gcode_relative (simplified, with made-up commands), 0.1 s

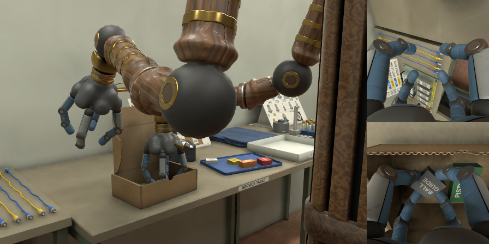R 588 -4 28, 0 0 -100, 67 74 0, 46, tips 0 -32 178, 33 0 179, 1 34 178, -32 0 178. L 568 283 241, 50 3 -87, -57 -74 -35, 70, tips 0 45 179, 45 0 179, 0 -44 179, -44 0 178. Base. Camera -329 709 442, 74 -65 -17, -66 -75 0

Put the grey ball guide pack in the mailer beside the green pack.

T1 G91 G1 X0.7 Y0.5 Z-0.6 A0.0 B0.0 C0.0 S31.1
T1 M100 (thumb) 0.0 -11.9 7.2
T1 M100 (index) 17.1 -0.4 12.1
T1 M100 (middle) -0.2 15.8 10.9
T1 M100 (ring) -14.9 -0.9 10.9
T2 G91 G1 X0.0 Y0.0 Z0.0 A0.0 B0.0 C0.0 S69.8
